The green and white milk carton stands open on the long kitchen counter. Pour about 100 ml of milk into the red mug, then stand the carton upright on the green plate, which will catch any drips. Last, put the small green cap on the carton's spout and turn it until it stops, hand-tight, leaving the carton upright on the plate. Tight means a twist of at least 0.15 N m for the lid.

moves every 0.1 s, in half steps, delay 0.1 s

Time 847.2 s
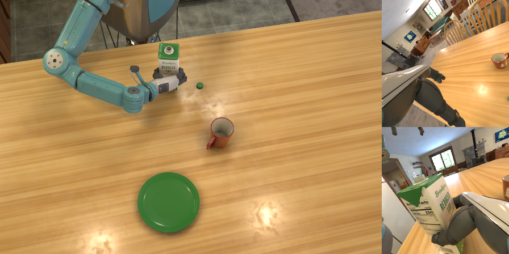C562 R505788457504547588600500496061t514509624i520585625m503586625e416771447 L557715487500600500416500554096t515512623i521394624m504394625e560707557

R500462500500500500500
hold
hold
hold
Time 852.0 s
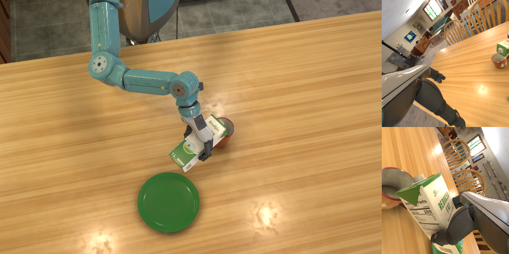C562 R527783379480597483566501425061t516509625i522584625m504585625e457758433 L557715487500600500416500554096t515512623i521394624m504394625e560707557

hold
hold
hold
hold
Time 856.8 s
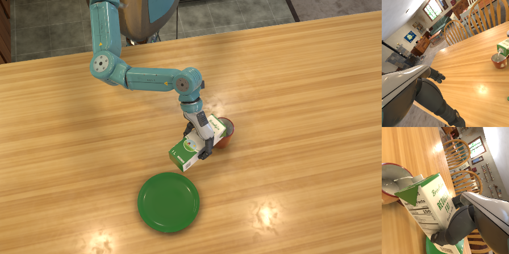C562 R526780378474594477567500426061t516509625i522584625m504585625e458757433 L557715487500600500416500554096t515512623i521394624m504394625e560707557

hold
hold
hold
hold
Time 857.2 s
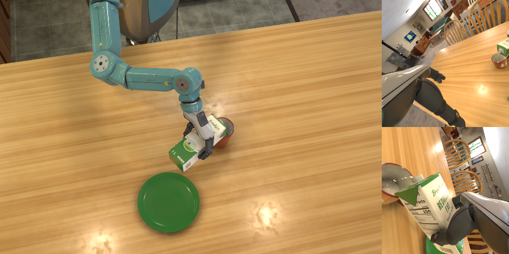C562 R526780378474594477567500426061t516509625i522584625m504585625e458757433 L557715487500600500416500554096t515512623i521394624m504394625e560707557

hold
hold
hold
hold
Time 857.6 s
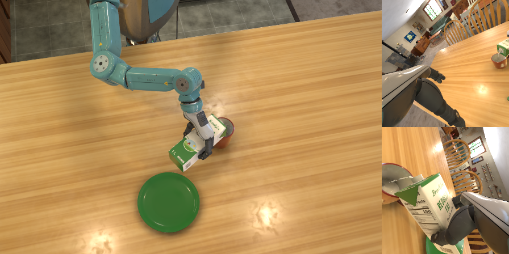C562 R526780378474594477567500426061t516509625i522584625m504585625e458757433 L557715487500600500416500554096t515512623i521394624m504394625e560707557

hold
hold
hold
hold
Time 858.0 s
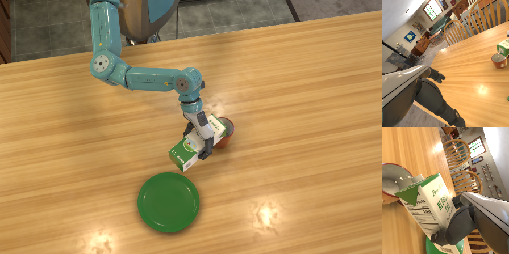C562 R526780378474594477567500426061t516509625i522584625m504585625e458757433 L557715487500600500416500554096t515512623i521394624m504394625e560707557

hold
hold
hold
R501494502498500501500
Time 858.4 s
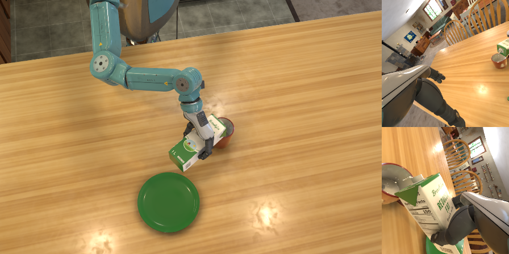C562 R526780378474594477567500426061t516509625i522584625m504585625e458757433 L557715487500600500416500554096t515512623i521394624m504394625e560707557

hold
R500494503497500503500
R500494503497500503500
R501492502498500504500
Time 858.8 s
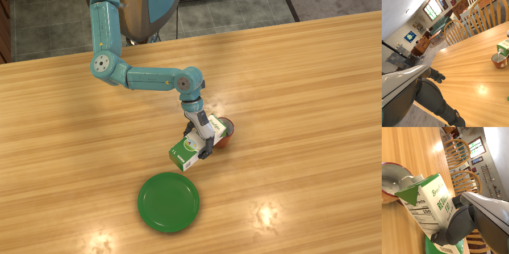C562 R526780379472593475567500426061t516509625i522584625m504585625e459756433 L557715487500600500416500554096t515512623i521394624m504394625e560707557

hold
R501494502498500501500
hold
hold
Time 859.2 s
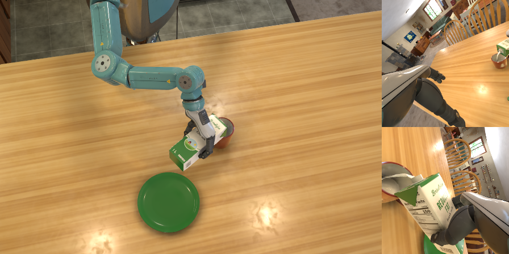C562 R526779379471592474567500426061t516509625i522584625m504585625e459756433 L557715487500600500416500554096t515512623i521394624m504394625e560707557

hold
hold
hold
hold
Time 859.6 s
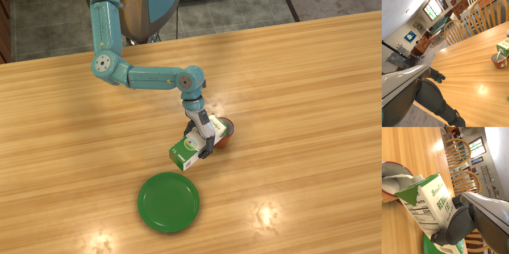C562 R526779379471592474567500426061t516509625i522584625m504585625e459756433 L557715487500600500416500554096t515512623i521394624m504394625e560707557

hold
hold
hold
hold
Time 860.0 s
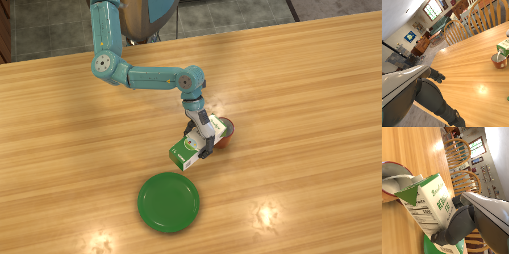C562 R526779379471592474567500426061t516509625i522584625m504585625e459756433 L557715487500600500416500554096t515512623i521394624m504394625e560707557

hold
hold
hold
hold
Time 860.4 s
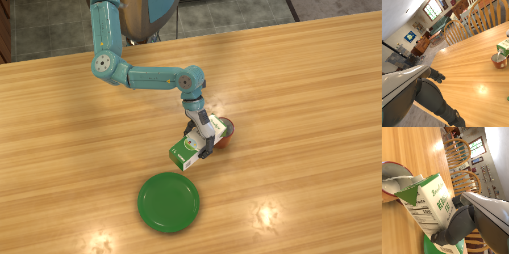C562 R526779379471592474567500426061t516509625i522584625m504585625e459756433 L557715487500600500416500554096t515512623i521394624m504394625e560707557

hold
hold
hold
hold
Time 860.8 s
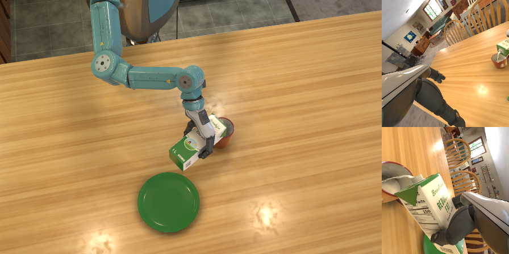C562 R526779379471592474567500426061t516509625i522584625m504585625e459756433 L557715487500600500416500554096t515512623i521394624m504394625e560707557

hold
hold
hold
R500496500498500501500
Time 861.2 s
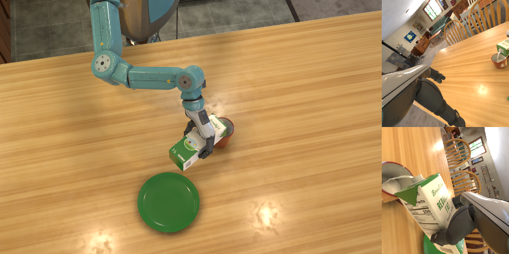C562 R526779379471592474567500426061t516509625i522584625m504585625e459756433 L557715487500600500416500554096t515512623i521394624m504394625e560707557

R501494502
R501494502498500501500
hold
hold
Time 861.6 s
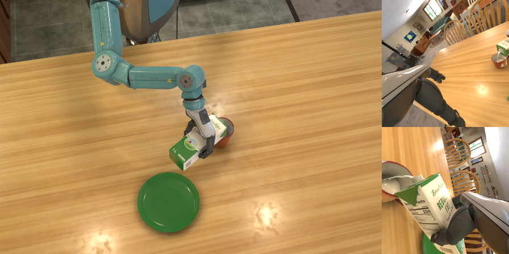C562 R526779378470591473567500426061t516509625i522584625m504585625e460756433 L557715487500600500416500554096t515512623i521394624m504394625e560707557

hold
hold
hold
hold
